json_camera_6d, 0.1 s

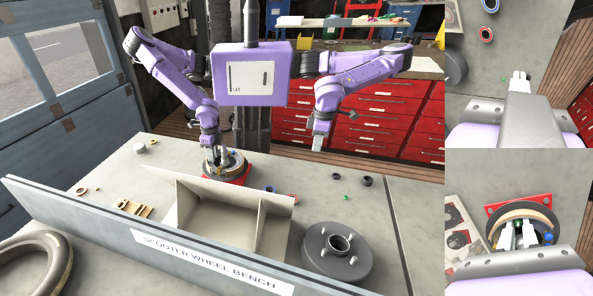R -39 36 954, 7 81 58, 36 -56 74, 20. L 334 -3 820, 6 80 59, 37 -57 73, 2. Base. Camera 672, -7 -81 -59
{"right": {"position": [-0.039, 0.036, 0.954], "rotation": [-0.929, -0.158, 0.334, 0.363, -0.564, 0.741], "gripper": 0.020}, "left": {"position": [0.334, -0.003, 0.820], "rotation": [-0.926, -0.174, 0.335, 0.373, -0.568, 0.734], "gripper": 0.002}, "base": [0.000, 0.000, 0.000]}

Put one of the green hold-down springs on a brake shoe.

{"right": {"position": [-0.039, 0.030, 0.950], "rotation": [-0.929, -0.158, 0.334, 0.362, -0.565, 0.741], "gripper": 0.027}, "left": {"position": [0.358, 0.027, 0.814], "rotation": [-0.926, -0.174, 0.334, 0.372, -0.568, 0.734], "gripper": 0.030}, "base": [0.000, 0.000, 0.000]}
